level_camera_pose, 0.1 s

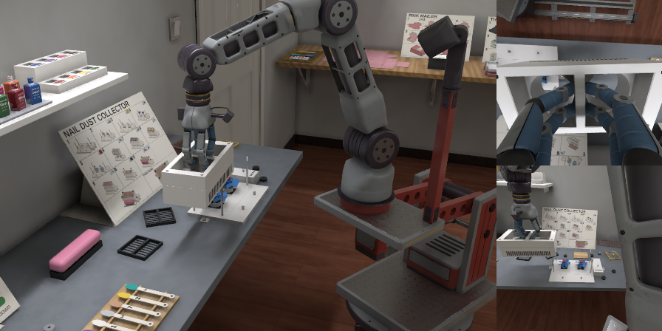R -122 529 1237, 0 100 -1, -27 -1 -96, 8, tips 18 -10 146, 18 13 146, -18 13 146, -18 -10 146. Base. Camera 1530, 0 40 92, 100 0 0
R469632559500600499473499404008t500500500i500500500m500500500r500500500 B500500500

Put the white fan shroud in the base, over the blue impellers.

R471627574501600500472500404000t500526484i500461475m500462476r500537474
